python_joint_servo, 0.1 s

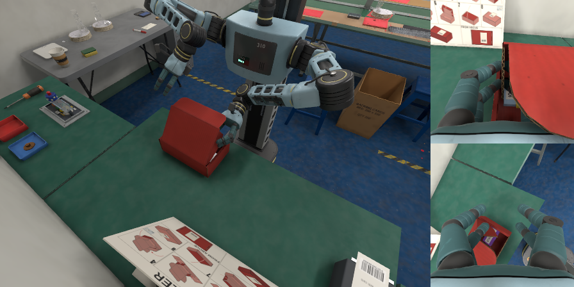R joints 129 37 -109 116 -95 97 44, 480 -187 1029, 46 -39 -80, -83 -51 -23, 50, tips 19 -34 131, 19 33 131, -19 32 131, -19 -32 131. L joints 105 32 -122 131 -164 89 31, 517 97 927, 94 5 -34, 7 -100 6, 0, tips 19 6 130, 19 -6 130, -19 -6 131, -19 6 130. Torso joints 602. Base. Camera 893 361 1489, -50 -37 -78, -58 81 -1
right.servo_j([2.244, 0.652, -1.897, 2.029, -1.652, 1.700, 0.771])
right.gripper.move(0.050)
right.move_thumb(0.019, -0.034, 0.131)
right.move_index(0.019, 0.033, 0.131)
right.move_middle(-0.019, 0.032, 0.131)
right.move_ring(-0.019, -0.032, 0.131)
left.servo_j([1.837, 0.558, -2.130, 2.282, -2.861, 1.555, 0.546])
left.gripper.move(0.000)
left.move_thumb(0.019, 0.006, 0.130)
left.move_index(0.019, -0.006, 0.130)
left.move_middle(-0.019, -0.006, 0.131)
left.move_ring(-0.019, 0.006, 0.130)
torso.move(0.602)
base.move(0.000, 0.000, 0.000)

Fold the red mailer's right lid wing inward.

right.servo_j([2.180, 0.480, -1.807, 1.676, -1.405, 1.702, 0.816])
right.gripper.move(0.042)
right.move_thumb(0.019, -0.030, 0.131)
right.move_index(0.019, 0.027, 0.130)
right.move_middle(-0.019, 0.026, 0.130)
right.move_ring(-0.019, -0.026, 0.130)
left.servo_j([1.835, 0.559, -2.131, 2.277, -2.856, 1.551, 0.545])
left.move_thumb(0.019, -0.022, 0.112)
left.move_index(0.019, 0.035, 0.092)
left.move_middle(-0.019, 0.034, 0.095)
left.move_ring(-0.019, -0.031, 0.100)
